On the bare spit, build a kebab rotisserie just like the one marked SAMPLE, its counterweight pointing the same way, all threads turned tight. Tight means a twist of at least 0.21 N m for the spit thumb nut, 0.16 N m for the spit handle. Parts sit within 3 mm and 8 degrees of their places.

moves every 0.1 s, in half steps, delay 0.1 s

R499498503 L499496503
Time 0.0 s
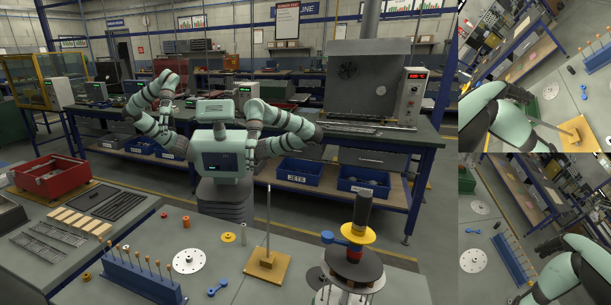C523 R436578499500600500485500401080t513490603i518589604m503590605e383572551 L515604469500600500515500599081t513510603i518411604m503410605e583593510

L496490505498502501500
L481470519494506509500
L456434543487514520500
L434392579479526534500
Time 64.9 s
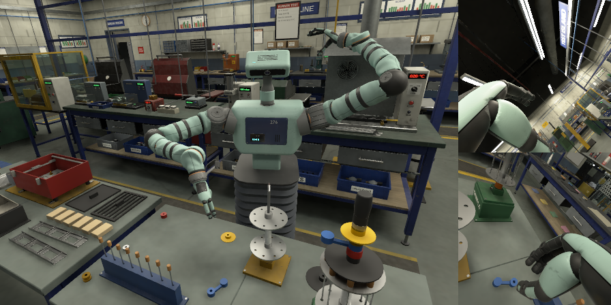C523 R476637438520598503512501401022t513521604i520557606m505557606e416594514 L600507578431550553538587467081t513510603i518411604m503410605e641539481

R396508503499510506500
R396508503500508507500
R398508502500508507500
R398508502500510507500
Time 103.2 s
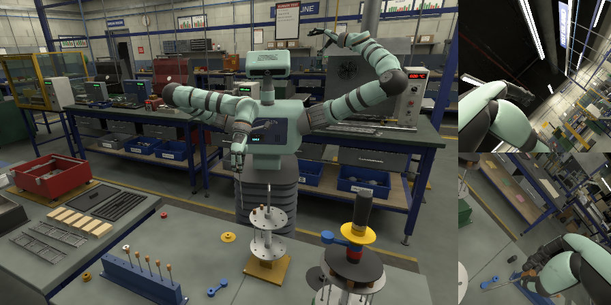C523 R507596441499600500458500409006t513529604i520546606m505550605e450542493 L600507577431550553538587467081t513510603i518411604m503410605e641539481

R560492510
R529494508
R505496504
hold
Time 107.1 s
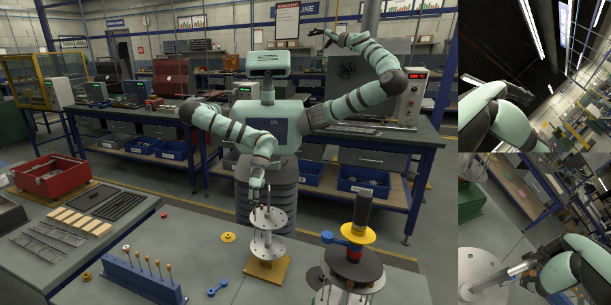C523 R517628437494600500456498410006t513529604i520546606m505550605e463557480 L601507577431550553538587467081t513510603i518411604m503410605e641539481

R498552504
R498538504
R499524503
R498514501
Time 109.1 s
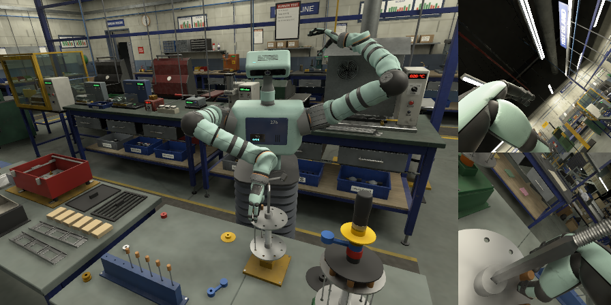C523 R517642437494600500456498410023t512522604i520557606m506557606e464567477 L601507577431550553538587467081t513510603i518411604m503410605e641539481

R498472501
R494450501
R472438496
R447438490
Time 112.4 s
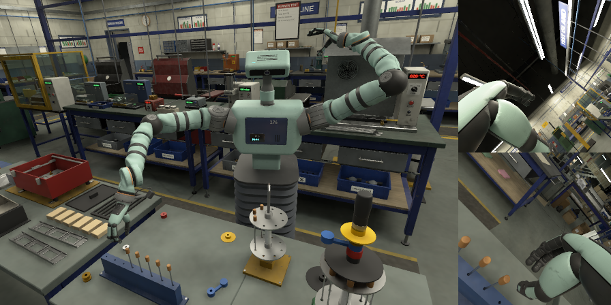C523 R403648425500600500455500410023t512521604i520557606m506557606e415578515 L600507578431550553538587467081t513510603i518411604m503410605e641539481

hold
hold
R506520501
R509542499499498498500
R509546499
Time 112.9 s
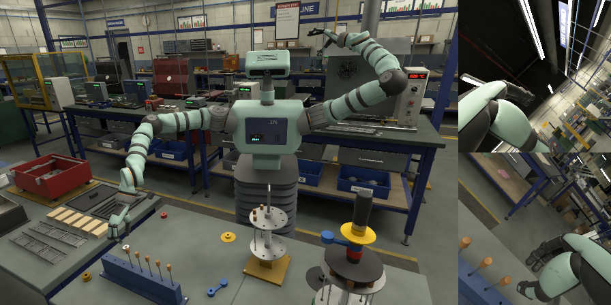C523 R404650424500600500456500410023t512521604i520557606m506557606e415578514 L600507578431550553538587467081t513510603i518411604m503410605e641539481

R506540499t500503500i500496500m500497500
R503534501t500505500i500494500m500494500
R504526502t500505500i500494500
R500512504t500505500i500494500m500494500
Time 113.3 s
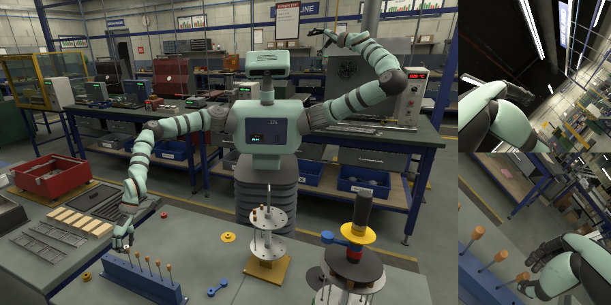C523 R405659424501600500456500410018t512524605i520554606m506554606e416584512 L600507577431550553538587467081t513510603i518411604m503410605e641539481

Rt500504500i500494500m500494500
R501498502t500505500i500494500m500494500
Rt500500499i500493500m500499500
Rt500504499i499498499m500498499
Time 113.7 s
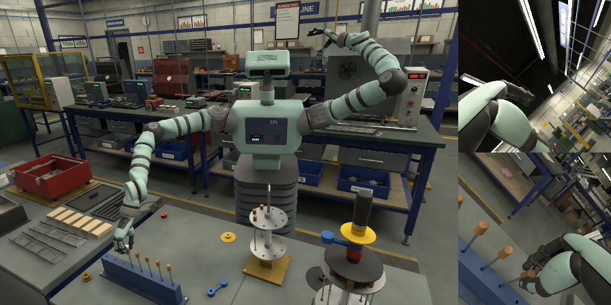C523 R405662424501600500456500410007t513528605i520547606m506548606e416585512 L600507578431550553538587467081t513510603i518411604m503410605e641539481

Rm500497498
Rt501505499
R501496502
hold
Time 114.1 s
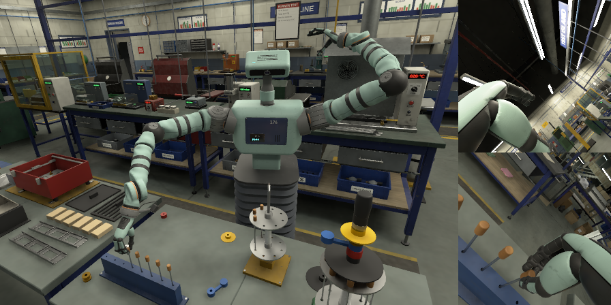C523 R405662424501600500456500410007t512527605i520546605m506548606e416585512 L600507577431550553538587467081t513510603i518411604m503410605e641539481

hold
R501474502
R501450502
R499426503
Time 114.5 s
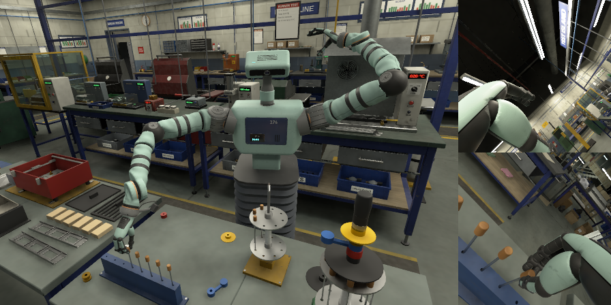C523 R405660424501600500456500410007t513528605i520547605m506548606e416584512 L600507577431550553538587467081t513510603i518411604m503410605e641539481

R502412503e495450515
R505406504e497450514
R511410507
R532424520500496500500
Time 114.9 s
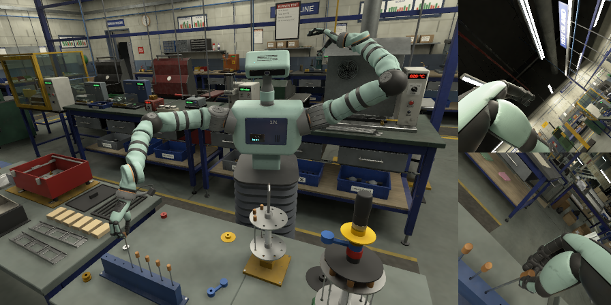C523 R405642424500600500456500410007t513528605i520547605m506548606e415575516 L600507578431550553538587467081t513510603i518411604m503410605e641539481

R556440534500492500500t499504499
R575450545500492500500
R585458553502490499500
R589462556502490499500
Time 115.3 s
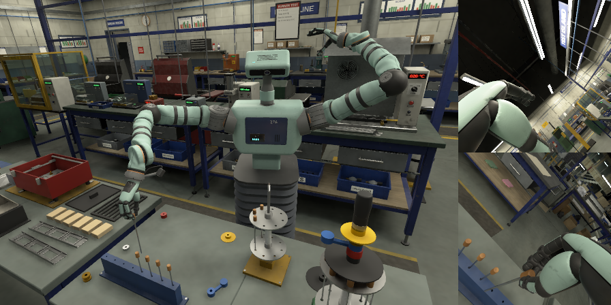C523 R416629430500600499460499408007t513528605i520547605m506548606e413567524 L600507577431550553538587467081t513510603i518411604m503410605e641539481

R590462555502490499500
R589462553502490499500
R589462553502490499500
R590462555502488499500
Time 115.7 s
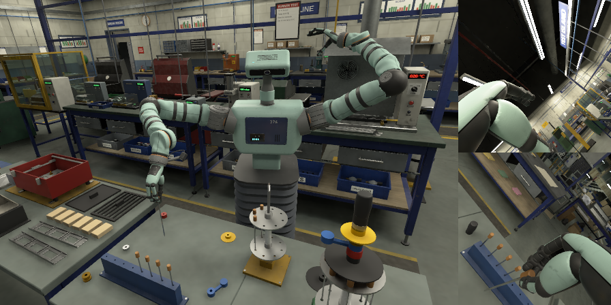C523 R435621442500600499467499406007t513528605i520547605m506548606e411562531 L600507578431550553538587467081t513510603i518411604m503410605e641539481

R590462555502488499500
R592462549502490499500
R592462542502490499500e514474482
R594462531502490499500e519470467
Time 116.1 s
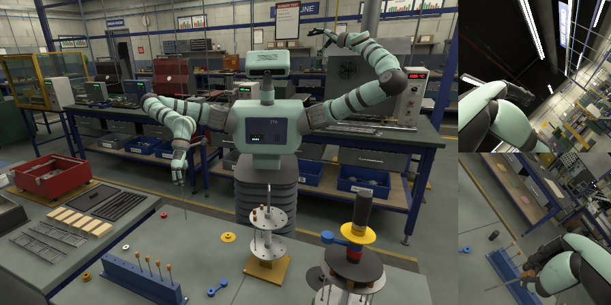C523 R455613453499600499475499403007t513528605i520547605m506548606e412558533 L600507578431550553538587467081t513510603i518411604m503410605e641539481

R598462522502490499500e525468454
R601460511502490499500
R600462502502490499500
R601462496502488499500
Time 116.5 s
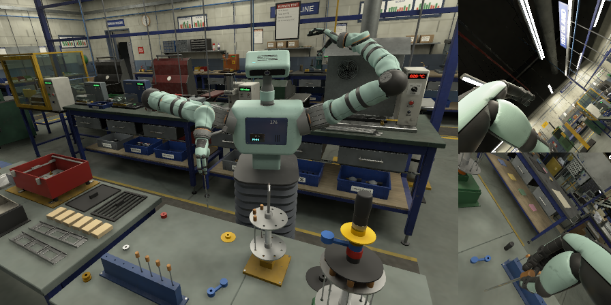C523 R476605458499600499482499402007t513528605i520547605m506548606e418551523 L600507578431550553538587467081t513510603i518411604m503410605e641539481

R602460493502488499500
R601460492499490498500
R601462492499490498500
R601462492499490498500
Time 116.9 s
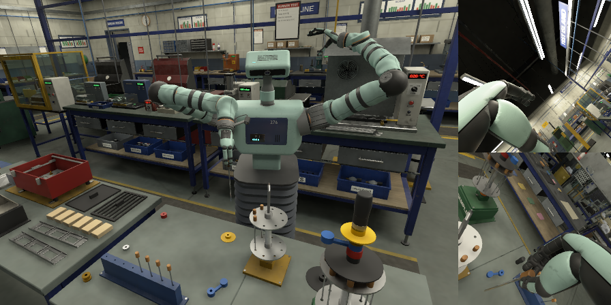C523 R498597456500600500490500400007t513528605i520547605m506548606e432543508 L600507577431550553538587467081t513510603i518411604m503410605e641539481

R601460492499490498500
R601460492499488498500
R596466492499488498500
R580486493499490498500
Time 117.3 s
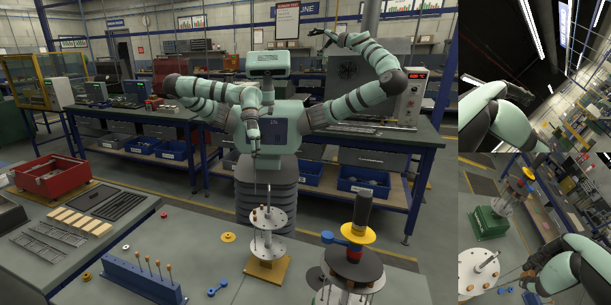C523 R521589454500600500498500400007t513528605i520547605m506548606e450535498 L600507577431550553538587467081t513510603i518411604m503410605e641539481

R562510494499490498500
R532534499499492498500
R506546501499494498500
R497530502
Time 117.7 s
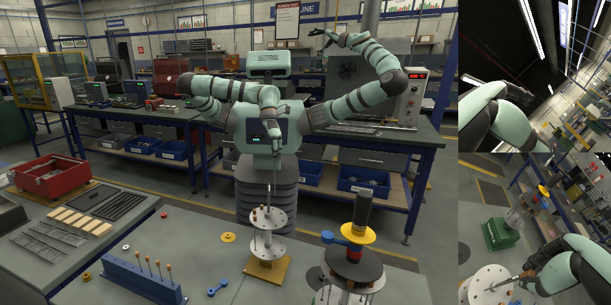C523 R535591453499600500505500400007t513528605i520547605m506548606e461536492 L601507577431550553538587467081t513510603i518411604m503410605e641539481

hold
hold
hold
hold
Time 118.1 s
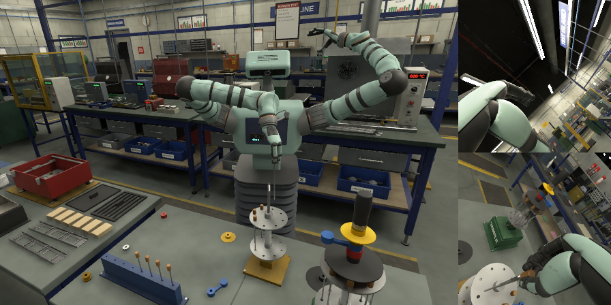C523 R535595452500600500507500400007t513528605i520547605m506548606e461538491 L600507577431550553538587467081t513510603i518411604m503410605e641539481

hold
R494498501
R492498503
hold
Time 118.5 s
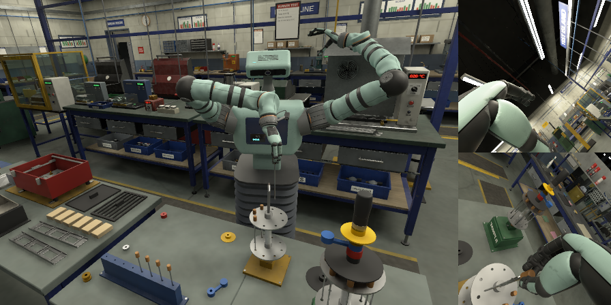C523 R535595452500600500507500400007t513528605i520547605m506548606e461538491 L601507577431550553538587467081t513510603i518411604m503410605e641539481

hold
hold
R498510504499500503500
R496526505
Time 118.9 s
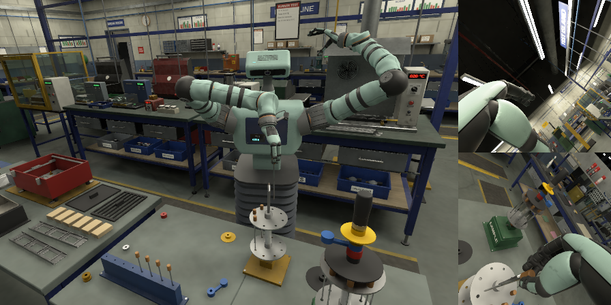C523 R535595452500600500507500400007t513528605i520547605m506548606e460538491 L600507577431550553538587467081t513510603i518411604m503410605e641539481

R496532505501500502500
R498532504501500502500
R499528503
R499524506
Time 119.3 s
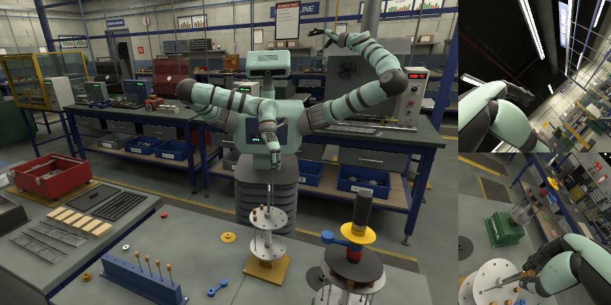C523 R534602453498600500507501400007t513528605i520547605m506548606e461540489 L600507577431550553538587467081t513510603i518411604m503410605e641539481

R499518506
R499512503
R498504501
R497500502
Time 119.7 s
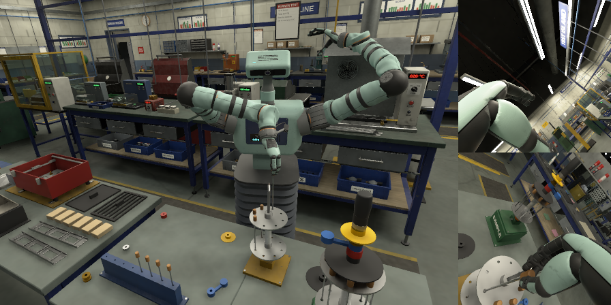C523 R534607453498600500506501400007t513528605i520547605m506548606e462543487 L601507577431550553538587467081t513510603i518411604m503410605e641539481

R498498504
hold
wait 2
R499514503
R498534501
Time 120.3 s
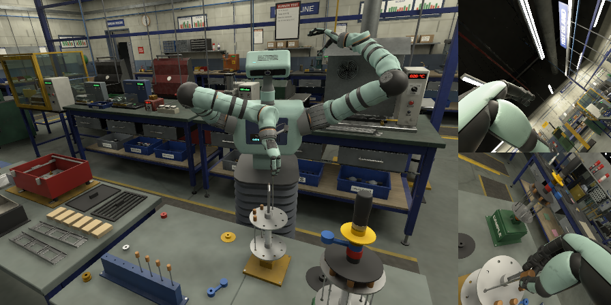C523 R534607453498600500506501400007t513528605i520547605m506548606e462543487 L601507577431550553538587467081t513510603i518411604m503410605e641539481

R497552502
R497562502
R499568503
R499568503
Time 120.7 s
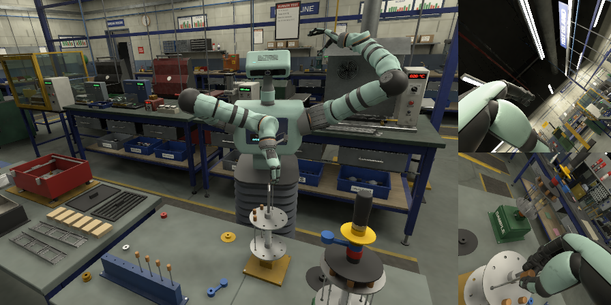C523 R534616453498600501506501400007t513528605i520547605m506548606e463549483 L601507577431550553538587467081t513510603i518411604m503410605e641539481

R498566504
R498564504
R499554503
R499538503
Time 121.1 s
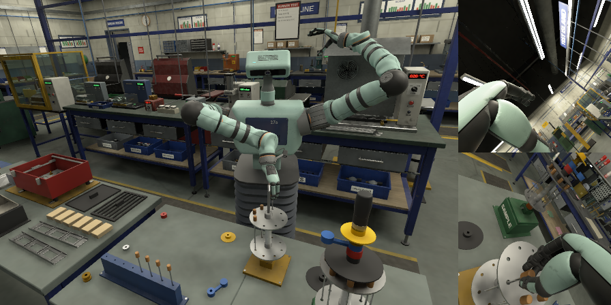C523 R534634453498600501506501400007t513528605i520547605m506548606e465559479 L601507577431550553538587467081t513510603i518411604m503410605e641539481

R498524504
R497514502
hold
hold
